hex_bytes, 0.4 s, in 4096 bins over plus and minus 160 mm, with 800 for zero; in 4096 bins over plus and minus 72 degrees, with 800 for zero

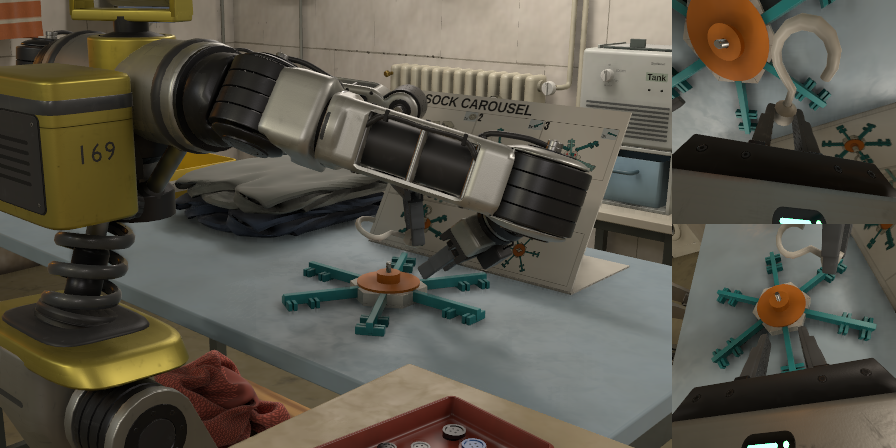R 147 400 1232, -56 65 52, 68 0 73, 40. L 127 398 1384, 10 99 2, -14 0 99, 25. Base. Camera 1269, 0 26 96, 100 0 0

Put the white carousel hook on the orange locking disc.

800800800800800800A3AC8F81D6E58379E64AAFFF800800800
